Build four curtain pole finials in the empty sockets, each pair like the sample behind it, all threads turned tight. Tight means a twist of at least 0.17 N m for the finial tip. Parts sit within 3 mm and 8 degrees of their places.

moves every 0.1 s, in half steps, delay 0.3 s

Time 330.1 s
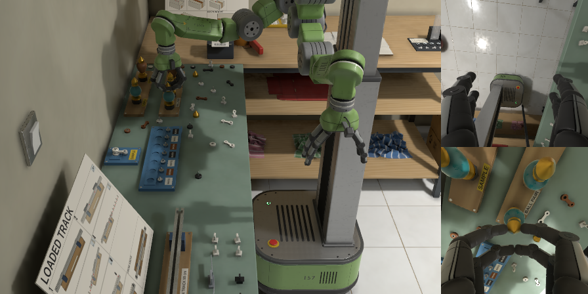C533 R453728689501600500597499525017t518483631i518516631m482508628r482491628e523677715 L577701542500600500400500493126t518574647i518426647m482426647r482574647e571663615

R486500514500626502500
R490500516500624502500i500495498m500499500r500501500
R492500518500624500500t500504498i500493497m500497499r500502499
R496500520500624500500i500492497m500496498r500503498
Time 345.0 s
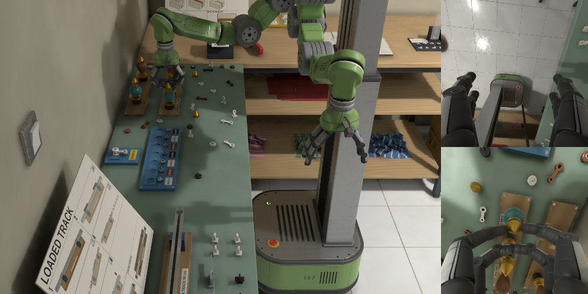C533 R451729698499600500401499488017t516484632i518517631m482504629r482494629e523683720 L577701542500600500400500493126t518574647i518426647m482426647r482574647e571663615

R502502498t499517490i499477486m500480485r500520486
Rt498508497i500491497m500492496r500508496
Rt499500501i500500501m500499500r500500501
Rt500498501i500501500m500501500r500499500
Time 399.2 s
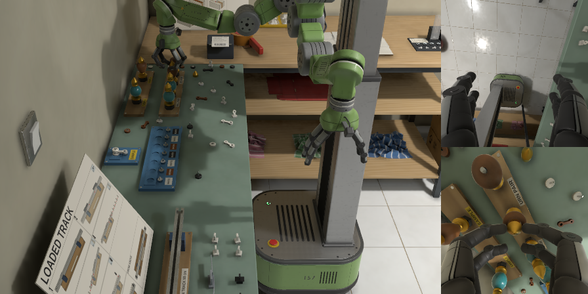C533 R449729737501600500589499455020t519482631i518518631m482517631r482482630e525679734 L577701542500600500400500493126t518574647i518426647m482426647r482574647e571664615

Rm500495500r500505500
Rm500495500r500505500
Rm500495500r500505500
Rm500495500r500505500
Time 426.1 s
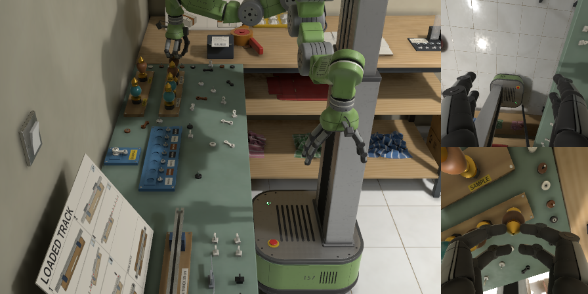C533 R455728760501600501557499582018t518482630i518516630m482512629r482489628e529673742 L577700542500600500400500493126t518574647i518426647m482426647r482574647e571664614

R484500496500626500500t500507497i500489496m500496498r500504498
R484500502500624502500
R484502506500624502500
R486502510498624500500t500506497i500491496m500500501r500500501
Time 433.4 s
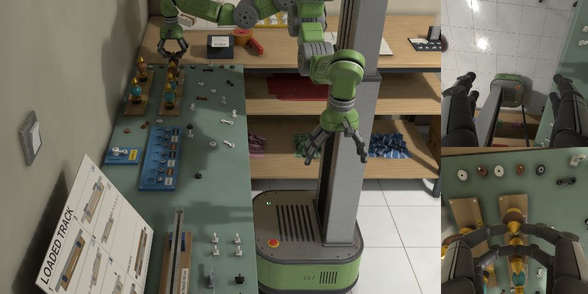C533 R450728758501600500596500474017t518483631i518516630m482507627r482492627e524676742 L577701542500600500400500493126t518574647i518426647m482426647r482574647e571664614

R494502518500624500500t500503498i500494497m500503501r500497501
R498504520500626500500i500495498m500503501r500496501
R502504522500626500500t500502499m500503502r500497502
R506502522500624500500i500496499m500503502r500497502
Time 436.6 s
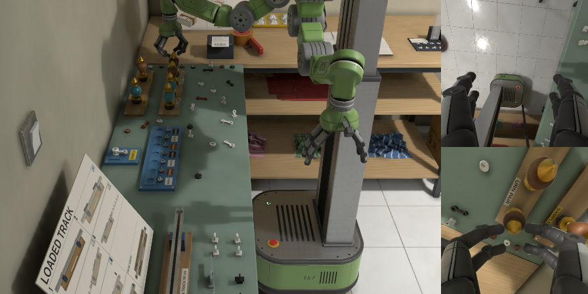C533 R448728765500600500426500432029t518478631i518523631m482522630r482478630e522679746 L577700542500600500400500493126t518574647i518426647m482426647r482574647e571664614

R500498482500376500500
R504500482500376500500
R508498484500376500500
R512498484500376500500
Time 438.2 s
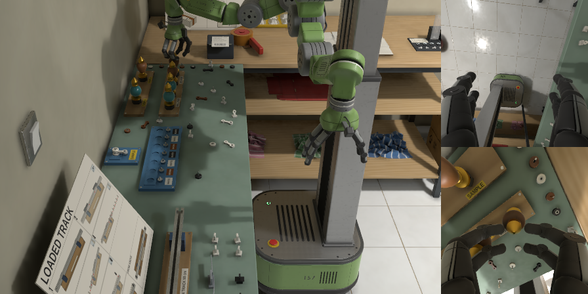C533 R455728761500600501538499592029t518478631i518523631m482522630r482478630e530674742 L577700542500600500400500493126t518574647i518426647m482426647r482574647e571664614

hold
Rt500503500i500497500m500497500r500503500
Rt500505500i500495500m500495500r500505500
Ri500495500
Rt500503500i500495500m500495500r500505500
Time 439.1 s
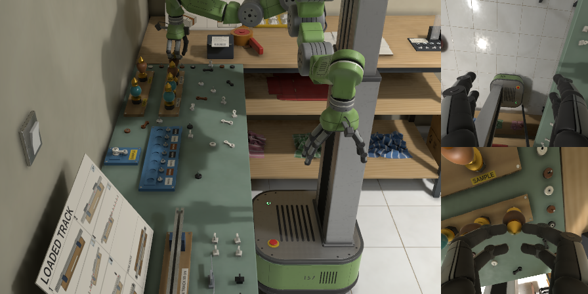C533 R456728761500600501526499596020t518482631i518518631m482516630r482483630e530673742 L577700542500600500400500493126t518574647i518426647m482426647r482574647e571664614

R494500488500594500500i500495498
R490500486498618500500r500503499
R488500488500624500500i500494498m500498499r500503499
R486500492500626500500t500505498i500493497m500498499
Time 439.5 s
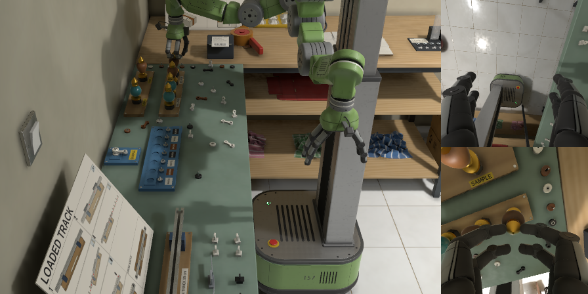C533 R455728760500600501548499588018t518482630i518516630m482512629r482487629e529674742 L577700542500600500400500493126t518574647i518426647m482426647r482574647e571664614

R484500496500624500500t500507497i500490496m500496498r500504498
R484500500500624500500i500489496m500495499r500504499
R484500504500624500500t500508497m500496499r500504499
R484502508500624500500t500506497i500490496m500499500r500502500
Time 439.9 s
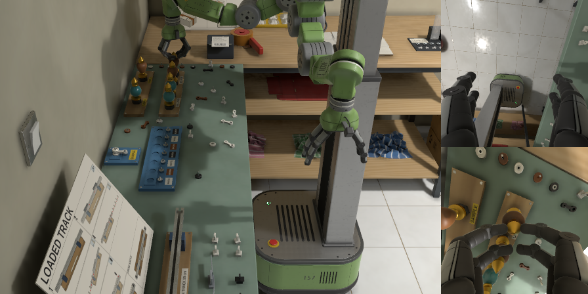C533 R452728758501600500598499518017t519483630i518516630m482509628r482490628e526676742 L577701542500600500400500493126t518574647i518426647m482426647r482574647e571664614

R486502512500626502500t500505498i500492497m500501501r500499501
R490502516500626502500t500504498i500493497m500503501r500498501
R494502520500624500500t500503498i500494498m500503501r500497501
R498502520500624500500t500503499i500495499m500504502r500497502
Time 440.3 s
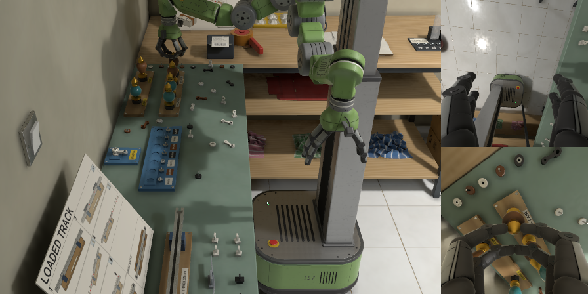C533 R448728759501600500575499434017t519483631i518516631m482507627r482493627e522676743 L577701542500600500400500493126t518574647i518426647m482426647r482574647e571664614

R502502522500626500500t500502499i501496499r500497502
R506502520500626502500r500497501
R510502520500624500500m500502501
R514502518500624500500i501497499r500498500
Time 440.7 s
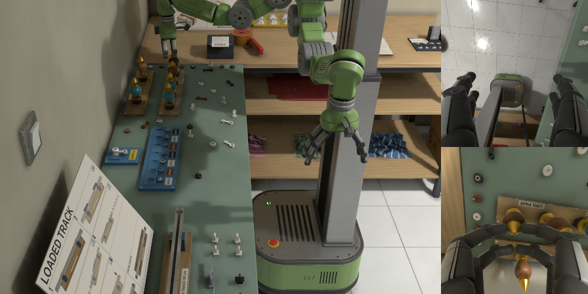C533 R447728762500600499496499400017t519483631i518516631m482510629r482490629e521677745 L577701542500600500400500493126t518574647i518426647m482426647r482574647e571664614

R516500514500626500500i501496499m500500499r500501500
R520500510500624500500t500504498i501494498m500498499r500502499
R520502506500624500500t500505498i501493497m500497498r500504498
R522500502500624500500i501493497m500497499
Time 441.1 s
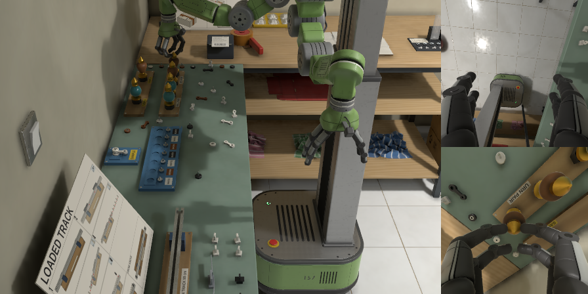C533 R449728766500600499419499441017t519483631i518516631m482512630r482488630e522680746 L577701542500600500400500493126t518574647i518426647m482426647r482574647e571664614

R520500498500616500500t500504499i501494498r500501500
R514500498502576500500t500501499i500498499m500501500r500499500
R506502500t500499500i500501500m500502501r500497501
R502502502500504500500t500498500m500504501r500497501
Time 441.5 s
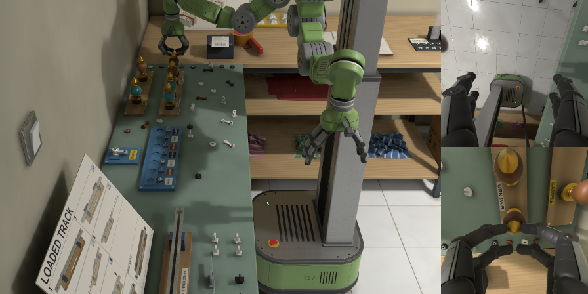C533 R453728766499600500404499526017t519483631i518516631m482509628r482491628e526683746 L577700542500600500400500493126t518574647i518426647m482426647r482574647e571664614

Rt500497500i500502500m500504501r500496501
R502500502500500500500t500497500i500503500m500504500r500496500
Rt500494500i500507500m500508500r500492500
Rt500496500m500508501r500492501
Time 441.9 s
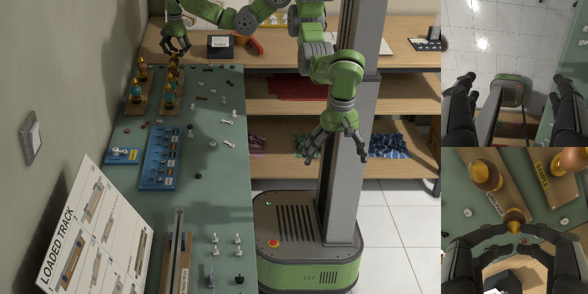C533 R453728766499600500412499547019t519482631i518517631m482511629r482488629e526683745 L577701542500600500400500493126t518574647i518426647m482426647r482574647e571664614

Rt500498500i500503500m500507501r500493501
hold
Rt500501500m500502501
Rr500499501
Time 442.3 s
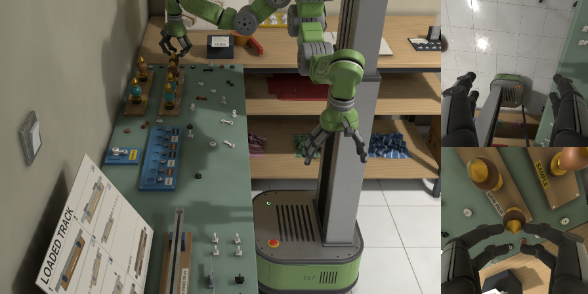C533 R454728766499600500412499548030t519477631i518523631m482519630r482481630e526683745 L577700543500600500400500493126t518574647i518426647m482426647r482574647e571664614

R500498500500492500500
R494498502500450500500m500501500
R488500504500404500500
R484500502500380500500
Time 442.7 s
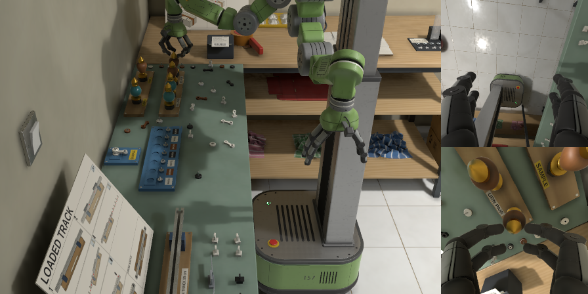C533 R453728766499600501412499547030t519477631i518523631m482522631r482478630e526683745 L577700542500600500400500493126t518574647i518426647m482426647r482574647e571664614

R484498498500376500500
R484498494500376500500
R486498492500376500500
R488498488500376500500
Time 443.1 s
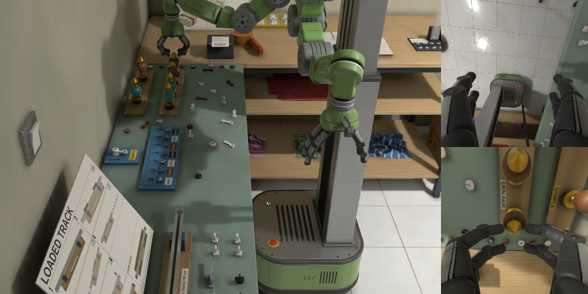C533 R450728766499600500404499471029t519477631i518523631m482523631r482478631e523680746 L577700542500600500400500493126t518574647i518426647m482426647r482574647e571664614

R492498484500376500500
R496500482500376500500
R500498482498376500500
R504500482498376500500
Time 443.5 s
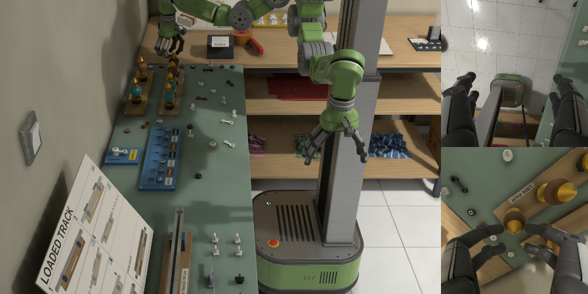C533 R447728764500600500463500407029t519477631i518523631m482523631r482478631e521678745 L577700542500600500400500493126t518574647i518426647m482426647r482574647e571664614

R508500484500376500500
R512498486500376502500
R516498488500374500500
R518500490500374500500
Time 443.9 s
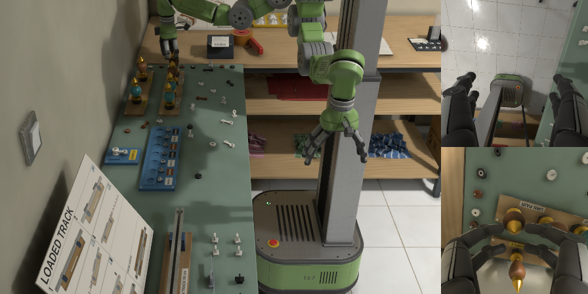C533 R447728760501600499550499413029t519477631i518523631m482523631r482478631e521677744 L577700542500600500400500493126t518574647i518426647m482426647r482574647e571664614

R520500494500376500500
R520500498500376500500
R520498504500376500500
R520498508500376500500
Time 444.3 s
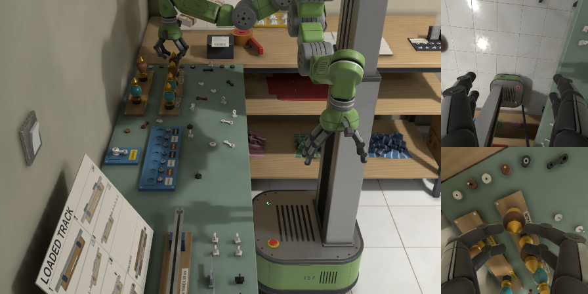C533 R451728758501600500599499485029t519477631i518523631m482523631r482478631e525676742 L577701542500600500400500493126t518574647i518426647m482426647r482574647e571664614

R518498512500376500500
R514500514500376500500
R512500514498382500500
R508500510500424500500
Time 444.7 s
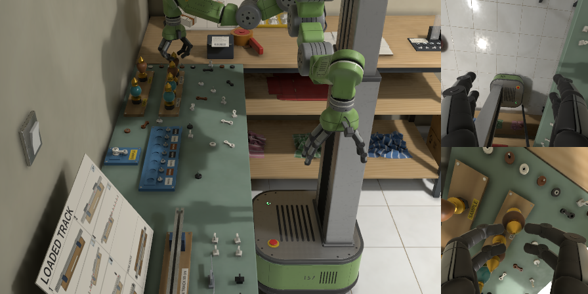C533 R454728759500600501574499568029t519477631i518523631m482523631r482478631e529675742 L577700542500600500400500493126t518574647i518426647m482426647r482574647e571664614

hold
R502498502500496500500
hold
hold
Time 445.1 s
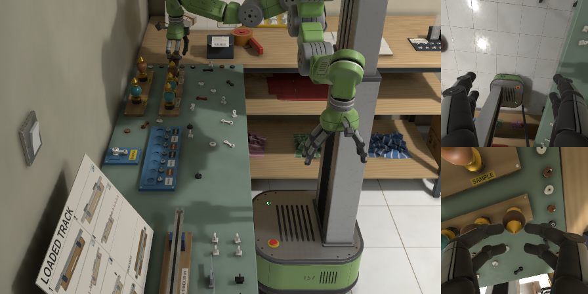C533 R456729761500600501526499597029t519477631i518523631m482523631r482478631e530674742 L577700542500600500400500493126t518574647i518426647m482426647r482574647e571664614

Rt500503500i500497500m500497500r500503500
Rt500505500i500495500m500495500r500505500
Rt500505500i500495500r500505500
Ri500495500m500495500r500505500
R502500500t500503500i500495500m500495500r500504500
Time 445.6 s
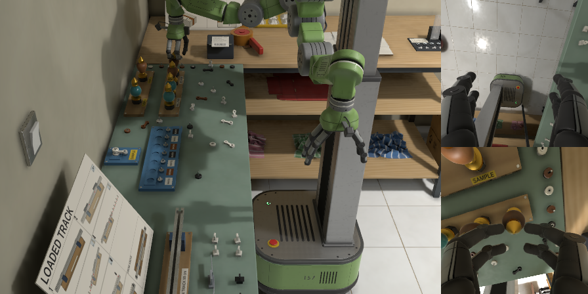C533 R456728761500600501526499597025t519480631i518521631m482521631r482480631e530674742 L577700542500600500400500493126t518574647i518426647m482426647r482574647e571664614

Rt500499499i500497499m500498499r500502499
R502500500500508500500t500501498i500495497m500496497r500504497
R498500494500550500500
R494500488500594500500t500504498i500494497m500496498r500505498
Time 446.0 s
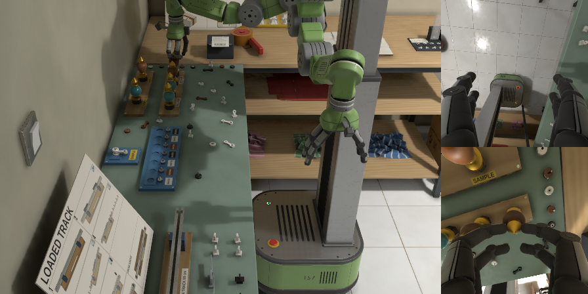C533 R456728761500600501526499597019t519482631i518517631m482516631r482484631e530674742 L577701542500600500400500493126t518574647i518426647m482426647r482574647e571664614

R490500486500618500500t500504499
R488500488500624500500t500504499i500494498m500497500r500503499
R486500490500626500500t500505498i500492497m500496499r500503499
R484500496500626500500t500506498i500491497m500496499r500504499
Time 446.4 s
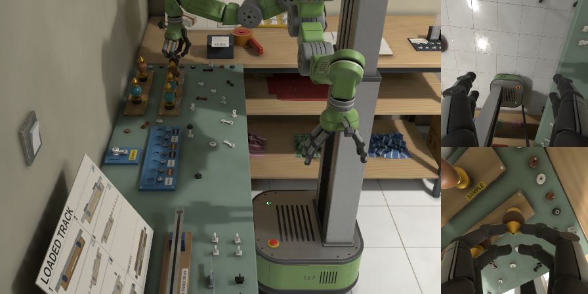C533 R455728759500600501565499576018t519482630i518516630m482512628r482488628e529675742 L577700542500600500400500493126t518574647i518426647m482426647r482574647e571664614

R482500500500626500500t500507498i500489496m500496499r500505499
R482502506500624500500t500507497i500488495m500496499r500504499
R484502510500624502500t500506497i500489495m500498499r500502499
R488502514500624502500t500505498i500491497m500501501r500499501
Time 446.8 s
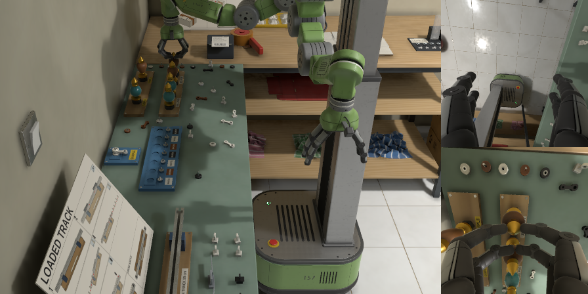C533 R451728758501600500599499484017t519483630i518516631m482508627r482493627e525676742 L577701542500600500400500493126t518574647i518426647m482426647r482574647e571664614

R490502516500624500500t500504498i500493497m500502501r500497501
R494502520500626500500t500503499i500494498m500503502r500497502
R498502520500626500500t500502499i500495498m500503501r500496501
R502502522500624502500i500496499m500503502r500497502
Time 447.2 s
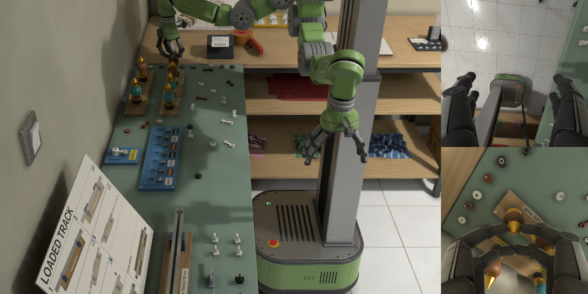C533 R448728759501600500559500419017t519483631i518516631m482508627r482493627e522677743 L577701542500600500400500493126t518574647i518426647m482426647r482574647e571664614

R506502522500624502500m500503501
R510502520500624500500
R514502516500626500500m500501500
R518502514500626500500i500495498m500499499r500501499
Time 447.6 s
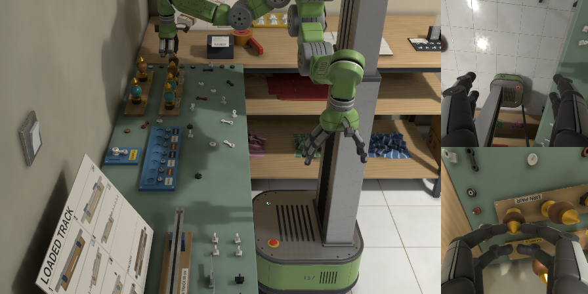C533 R447728764500600499463499407017t519483630i518516631m482511629r482489629e521678745 L577701542500600500400500493126t518574647i518426647m482426647r482574647e571664614

R520502510500624500500t500503499i500494498
R522502508500624500500t500504499i500493497m500498499r500502499
R522502502500624500500m500497499r500503499
R520502498500618500500i500494497m500498499r500502499
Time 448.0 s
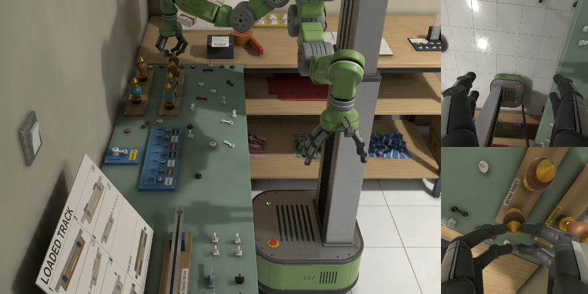C533 R450728766500600499404500471017t519483630i518516631m482512629r482489629e523680746 L577700542500600500400500493126t518574647i518426647m482426647r482574647e571664614

R514502498502576500500t500501499i500498499m500501500r500499500
R508502500502530500500t500499500i500501500
Rt500498500m500503501r500497501
Rt500497500i500502500m500504500r500496500
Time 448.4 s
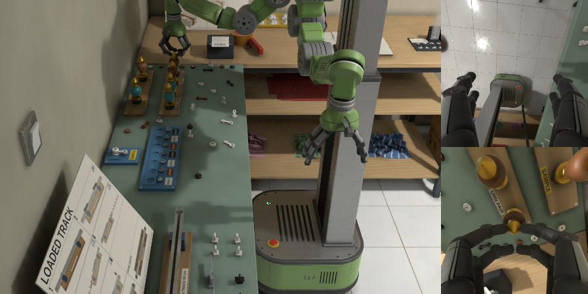C533 R453728766499600500411499546017t519483631i518516631m482510628r482491628e526683745 L577701542500600500400500493126t518574647i518426647m482426647r482574647e571664614

Rt500497500i500503500m500504500r500496500
R502500502t500495500i500506500m500508501r500492501
Rt500497500i500507500m500508501r500491501
Ri500504500m500507501r500492501
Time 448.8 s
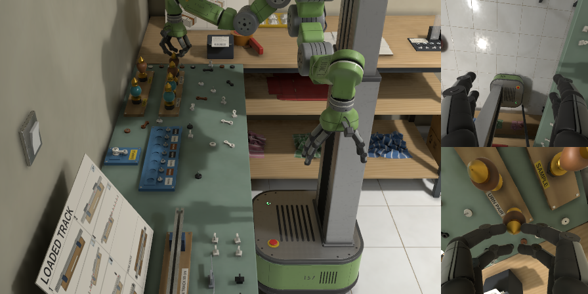C533 R454729766499600501412499548022t519480630i518518631m482514629r482487629e526683745 L577700542500600500400500493126t518574647i518426647m482426647r482574647e571664614

Ri500501500m500504501r500495501
Rm500502501
hold
R500500500500492500500
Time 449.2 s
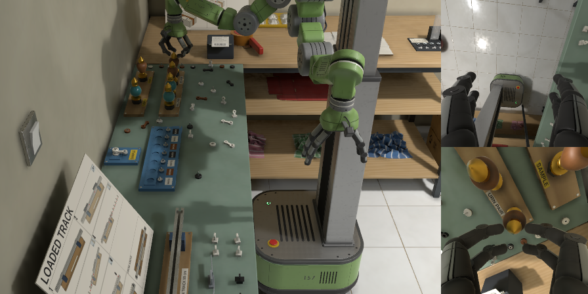C533 R454729766499600501412499548030t519477630i518523631m482522630r482478630e526683745 L577700542500600500400500493126t518574647i518426647m482426647r482574647e571664614

R494500502500452500500
R488498504498408500500
R484498502498386500500
R484500500500382500500
R484500496500382502500
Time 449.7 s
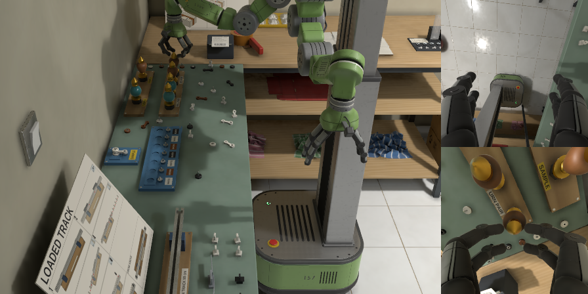C533 R453729767499600501404499527030t519477630i518523631m482522630r482478630e525682746 L577700542500600500400500493126t518574647i518426647m482426647r482574647e571664614

R486500492500382500500
R490498488500382500500
R492498486500380500500
R496500484500380502500
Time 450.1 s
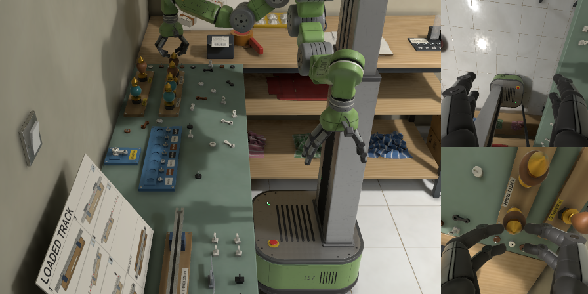C533 R449729766499600499416499445030t519477630i518523631m482522630r482478630e522679746 L577700542500600500400500493126t518574647i518426647m482426647r482574647e571664614

R498500482500382500500
R502500482500382500500
R506500484500382500500
R510500486500382500500
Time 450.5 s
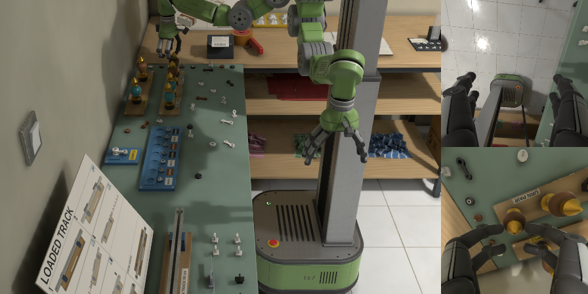C533 R447729763500600499487499401030t519477630i518523631m482522630r482478630e521678745 L577700542500600500400500493126t518574647i518426647m482426647r482574647e571664614

R512498486500388500500
R510498492500428500500
R506500498498472500500
hold
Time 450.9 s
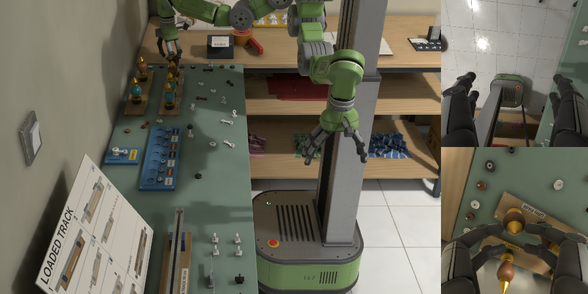C533 R448729759501600500566499425030t519477630i518523631m482522630r482478630e523677743 L577700542500600500400500493126t518574647i518426647m482426647r482574647e571664614

hold
Rt500504500i500497500m500497500r500503500
Rt500506500i500495500m500495500r500505500
Ri500495500
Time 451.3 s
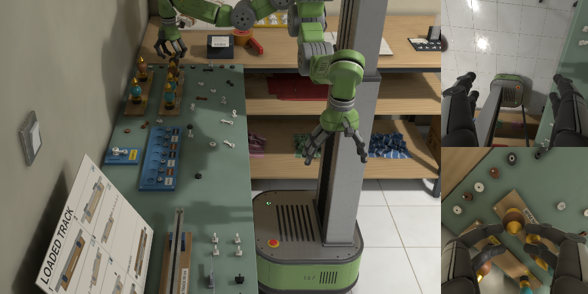C533 R449729759501600499581499441030t519477630i518523631m482522630r482478630e523677743 L577700542500600500400500493126t518574647i518426647m482426647r482574647e571664614

Ri500495500m500495500r500505500
Rt500497500i500499500m500495500r500505500
Rm500495500r500505500
Rm500495500r500505500
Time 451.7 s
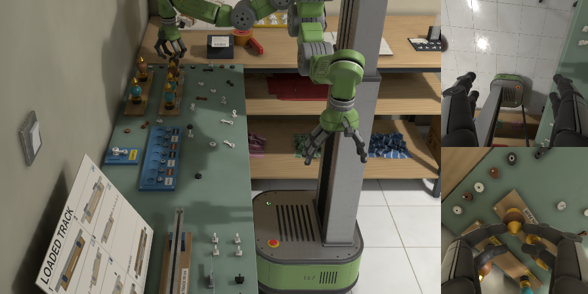C533 R449729759501600499581499441021t519482631i518519631m482517630r482483630e523677743 L577700542500600500400500493126t518574647i518426647m482426647r482574647e571664614

Rm500495500r500505500
Rm500495500r500505500
Rm500495500r500505500
Rm500495500r500505500
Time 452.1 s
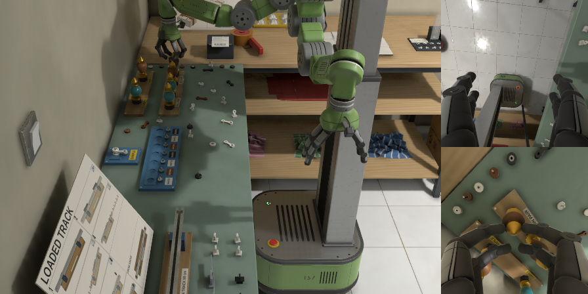C533 R449729759501600499581499441024t519479631i518519631m482512630r482488631e523677743 L577700542500600500400500493126t518574647i518426647m482426647r482574647e571664614

Rt500503500i500499499m500498500r500502500
Rt500510496i500488494m500491494r500509494
Rt500517491i500478486m500481485r500519485
Rt500520487i500472480m500475478r500525478
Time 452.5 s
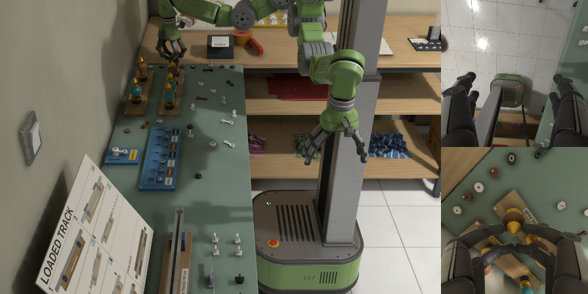C533 R449729759501600499581499441023t519479631i518518631m482507631r482493631e523677743 L577700542500600500400500493126t518574647i518426647m482426647r482574647e571664614

Rt499518488
R500498502500506500500t499520488i500471480m500474479r500526479
R498498506500542500500m500475480r500525480
R494498510500578500500
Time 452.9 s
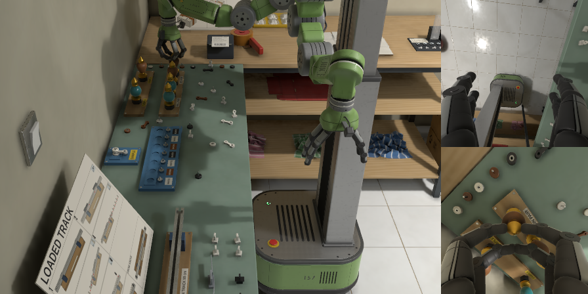C533 R449729759501600499581499441018t519483630i518517630m482505629r482495629e523677743 L577700542500600500400500493126t518574647i518426647m482426647r482574647e571664614

R494500512500598500500i500470479
R494500514500602500500
R498500516500602500500
R500500516500602500500
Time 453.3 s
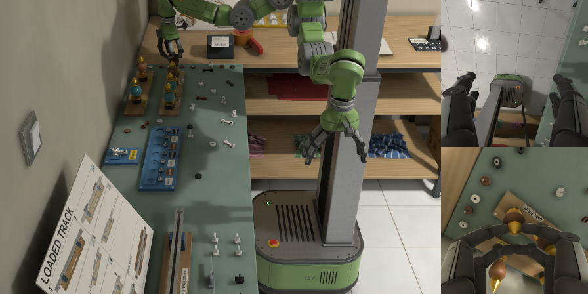C533 R448729760501600499554499416018t518484631i518518631m482505629r482495629e522677743 L577700542500600500400500493126t518574647i518426647m482426647r482574647e571664614

R504500516500602500500
R506500516500600500500
R508500514500594500500
R510500512500588500500
